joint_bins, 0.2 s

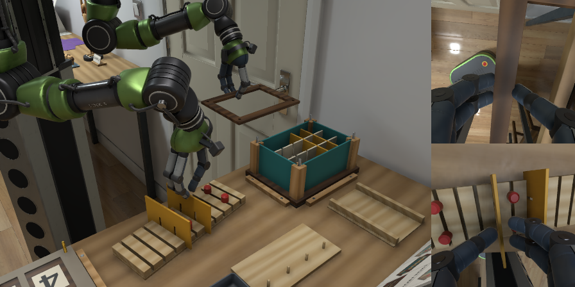R joints -1 -11 113 26 -89 119, 402 -189 95, -8 -16 -98, -41 -89 18, 12, tips 0 -15 145, 12 14 147, -12 14 147. L joints 11 -17 125 28 -79 135, 395 228 143, 0 0 -100, 81 -58 0, 17, tips 0 18 145, 12 -16 146, -12 -16 146. Torso joints 845. Base. Camera 658 -795 566, -26 83 -49, 96 29 -2

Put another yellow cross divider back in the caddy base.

128 128 123 128 133 126 10 128 130 129 128 124 128 128 125 128 128 128 128 128 128 128 4 128 128 128 128 128 128 128 128 128 128 128 128 128
